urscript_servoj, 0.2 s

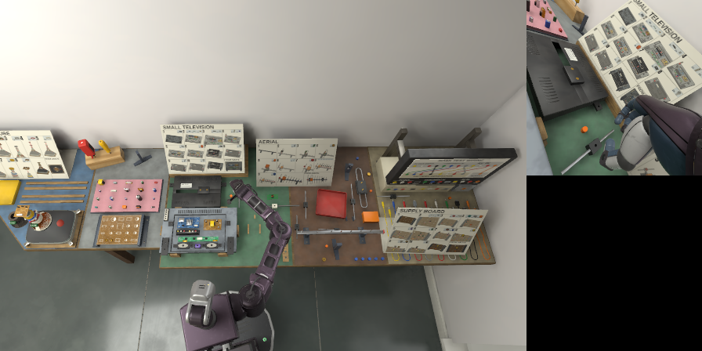R joints 69 43 -76 72 61 -50 24, 637 -229 879, 0 0 -100, 99 17 0, 15, tips 14 20 90, 14 59 91, 5 37 62, -8 34 55, -18 33 50. Torso joints 664. Base. Camera -47 -159 2472, 41 -13 -90, -28 -96 1
servoj([1.2009, 0.7472, -1.3339, 1.2549, 1.0693, -0.8667, 0.4215])
rq_move(206)
set_thumb([0.014, 0.020, 0.090])
set_index([0.014, 0.059, 0.091])
set_middle([0.005, 0.037, 0.062])
set_ring([-0.008, 0.034, 0.055])
set_little([-0.018, 0.033, 0.050])
set_torso([0.664])
set_base([0.000, 0.000, 0.0000])

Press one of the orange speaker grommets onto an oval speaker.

servoj([1.2015, 0.7494, -1.3343, 1.2639, 1.0634, -0.8694, 0.4299])
set_middle([0.005, 0.037, 0.063])
set_ring([-0.008, 0.033, 0.055])
set_little([-0.018, 0.033, 0.051])
set_base([0.008, -0.025, 0.0540])
